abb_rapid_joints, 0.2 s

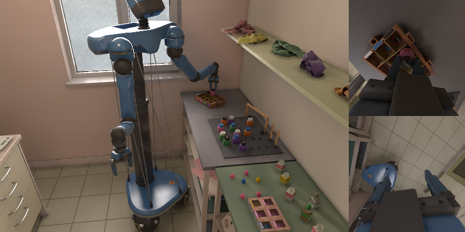R joints 45 1 116 0 -113 -45, 336 -470 992, 5 -5 -100, 0 -100 5, 94. L joints 96 37 59 0 -96 22, 21 780 969, 0 0 -100, 89 46 0, 35. Torso joints 800. Base. Camera 1309 -1026 1947, -61 61 -50, 71 70 -2
T_ROB_R: MoveAbsJ [45.0,1.4,115.8,0.1,-113.2,-44.9], vmax, fine, tool0;
T_ROB_R: g_MoveTo 94.0;
T_ROB_L: MoveAbsJ [96.0,37.2,58.6,0.1,-95.9,21.6], vmax, fine, tool0;
T_ROB_L: g_MoveTo 35.0;
Set_torso [800.1];
Set_base [0.0,0.0,0.0];

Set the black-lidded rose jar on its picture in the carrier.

T_ROB_L: MoveAbsJ [96.0,37.3,56.0,0.1,-93.4,21.7], vmax, fine, tool0;
T_ROB_L: g_MoveTo 0.0;
Set_base [0.1,-0.1,0.0];
